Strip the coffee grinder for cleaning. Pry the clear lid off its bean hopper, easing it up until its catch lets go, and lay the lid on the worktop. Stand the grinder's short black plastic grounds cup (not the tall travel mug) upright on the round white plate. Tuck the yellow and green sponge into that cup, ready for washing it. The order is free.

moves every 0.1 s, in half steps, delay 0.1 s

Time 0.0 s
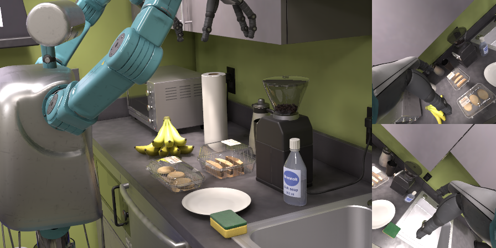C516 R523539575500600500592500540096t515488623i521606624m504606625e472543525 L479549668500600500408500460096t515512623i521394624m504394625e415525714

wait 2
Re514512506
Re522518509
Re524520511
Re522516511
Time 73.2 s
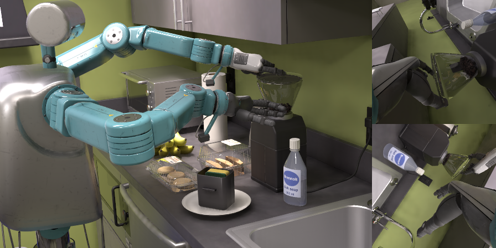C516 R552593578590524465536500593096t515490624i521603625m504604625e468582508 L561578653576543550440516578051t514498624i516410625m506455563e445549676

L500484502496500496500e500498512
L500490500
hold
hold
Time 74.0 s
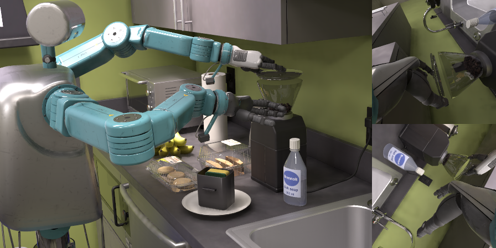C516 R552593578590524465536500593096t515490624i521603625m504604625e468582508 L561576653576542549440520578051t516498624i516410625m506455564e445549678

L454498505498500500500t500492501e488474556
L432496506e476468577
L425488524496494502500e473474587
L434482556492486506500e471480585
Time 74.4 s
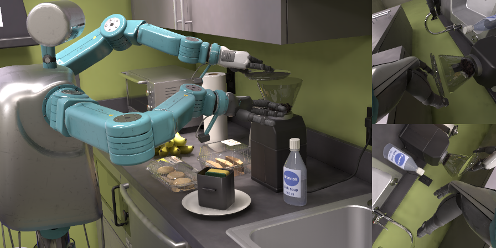C516 R552593578590524465536500593096t515490624i521603625m504604625e468582508 L550575654576543548440520577051t516498624i516410625m506455564e442544689

L447488586488478508500e469486581
L455500601486474510500e468492573
L461516603484472510500e470496563
L465534601484472512500
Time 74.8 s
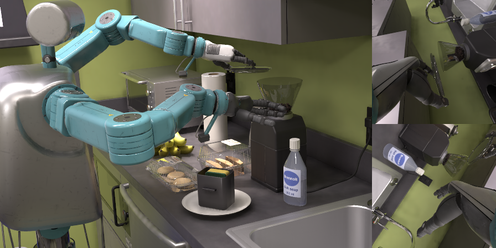C516 R552593578590524465536500593096t515490624i521603625m504604625e468582508 L538574672566551555428523565051t515498624i516410625m506455564e435541706

L469550595484472512500
L471564589486472510500
L473572581486472510500
L476580575486474510500
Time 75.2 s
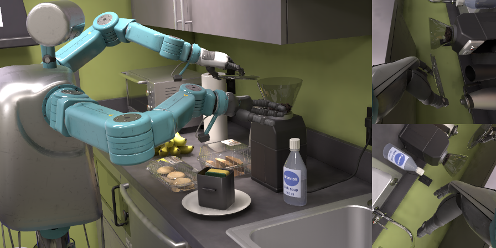C516 R552593578590524465536500593096t515490624i521603625m504604625e468582508 L531585692550562561415523547051t515498624i516410625m506455564e431543717

L478584571486476510500
L480588569488476508500
L480590567488476508500
L482592565488476508500
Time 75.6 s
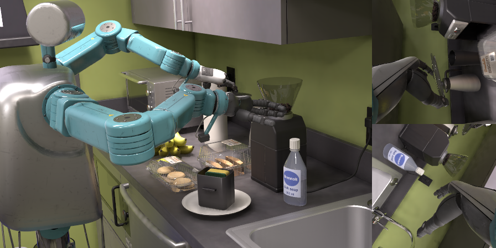C516 R552593578590524465536500593096t515490624i521603625m504604625e468582508 L526604707534571562406521528051t515498624i516410625m506455564e430550724

L484592563488476508500
L484592563488478508500t501492501i499508501
L484594565488478508500
L484594563488478508500
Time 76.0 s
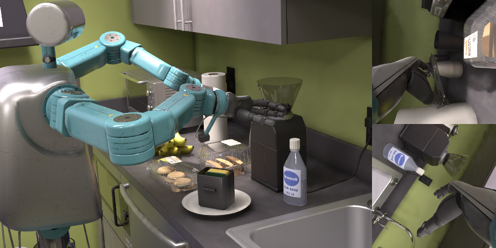C516 R552593578590524465536500593096t515490624i521603625m504604625e468582508 L522624720519578560402516510051t516498625i515410625m506455564e431560729

L488590552490482506500
L493586534492488504500
L497582516496494502500
L498576506
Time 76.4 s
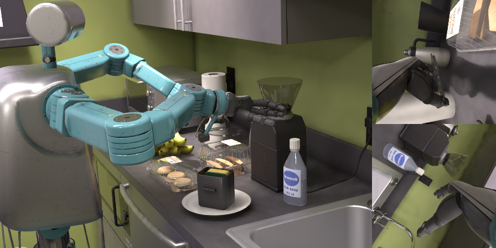C516 R552593578590524465536500593096t515490624i521603625m504604625e468582508 L519643730509582556401512498051t516498625i514410625m506455564e432571731

L500564500
L500548500
L500536498
L500528500
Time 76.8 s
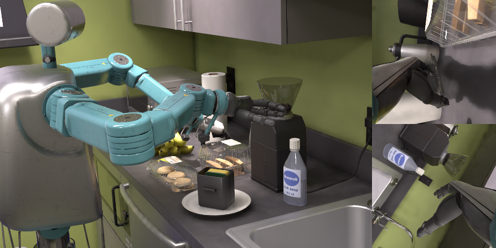C516 R552593578590524465536500593096t515490624i521603625m504604625e468582508 L519655730509582556401512497051t516498625i514410625m506455564e434580730

L500522500
L500520500
L500516500
hold
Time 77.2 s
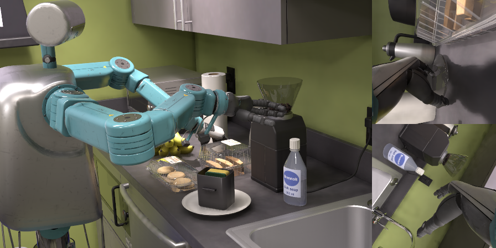C516 R552593578590524465536500593096t515490624i521603625m504604625e468582508 L519660730509582556401512498051t516498625i514410625m506455564e434583729

L498504500t499492500i502508500
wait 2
Lt499494500i502507501
L500502500t500498500i501503500
Lt500501500i500500501
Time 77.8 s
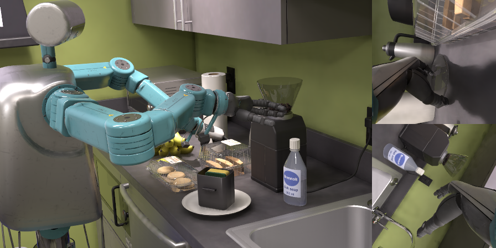C516 R552593578590524465536500593096t515490624i521603625m504604625e468582508 L519660730509582556401513498051t516497625i514409625m506455564e434584729

Lt500502500i500499500
L500500500t500502500i500498500
Lt500503500i500498500
Lt500506500i500493500m500500502
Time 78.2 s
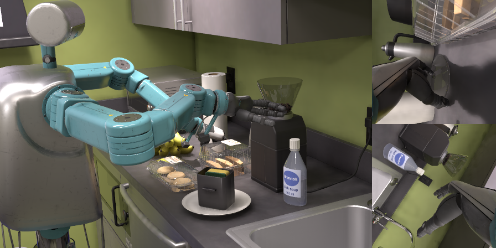C516 R552593578590524465536500593096t515490624i521603625m504604625e468582508 L519661730509582556401512498054t516500624i514407625m506455564e434584729

Lt500510499i501493500m500501505
Lt499507499i501492499m500500506
Li501496500m500500506
Lm500501505
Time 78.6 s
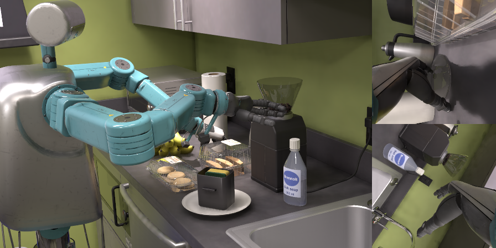C516 R552593578590524465536500593096t515490624i521603625m504604625e468582508 L519661730509582556401512498067t516509624i514398625m506456569e434584729

hold
Li501500500m500501502
Lm500500501
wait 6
L500496500
L500484500
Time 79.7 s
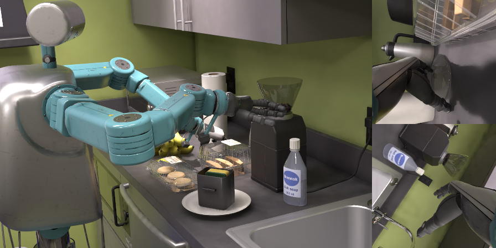C516 R552593578590524465536500593096t515490624i521603625m504604625e468582508 L519660730509582556401512498067t515509624i515397624m506457574e434584729

L500470500
L500456500
L500448498
L500434492
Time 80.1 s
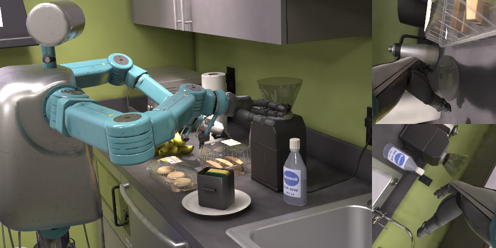C516 R552593578590524465536500593096t515490624i521603625m504604625e468582508 L519653730509582556401512498067t515509624i515397624m506457574e434580730

L498424484
L497416476
L495412470e494440494
L495414470
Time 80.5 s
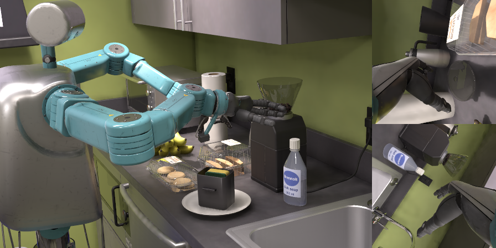C516 R552593578590524465536500593096t515490624i521603625m504604625e468582508 L519637726509582556401513498067t515509624i515397624m506457574e432571731

L495422472
L497440478
L498460486
L500480494
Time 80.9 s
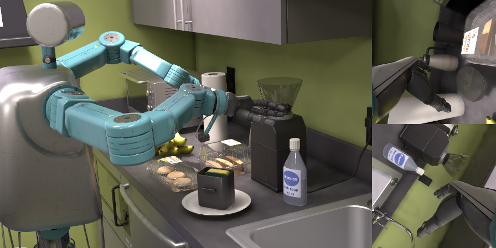C516 R552593578590524465536500593096t515490624i521603625m504604625e468582508 L518622721509582556401512498067t515509624i515397624m506457574e430560729

hold
hold
L500500500
hold
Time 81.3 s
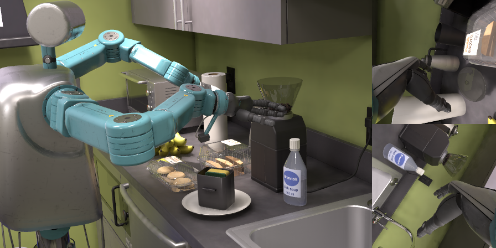C516 R552593578590524465536500593096t515490624i521603625m504604625e468582508 L518621720509582556401512498067t515509624i515397624m506457574e430559729

hold
hold
hold
hold
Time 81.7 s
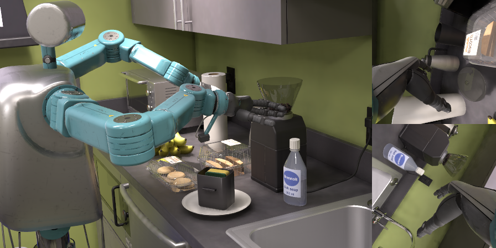C516 R552593578590524465536500593096t515490624i521603625m504604625e468582508 L518621720509582556401512498067t515509624i515397624m506457574e430559729

hold
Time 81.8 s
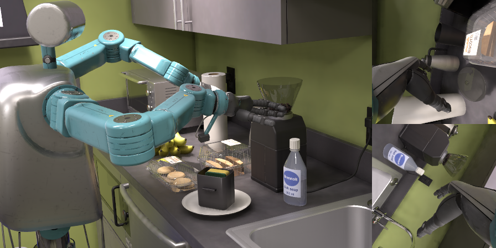C516 R552593578590524465536500593096t515490624i521603625m504604625e468582508 L518621720509582556401512498067t515509624i515397624m506457574e430559729

hold
hold
hold
hold
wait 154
done
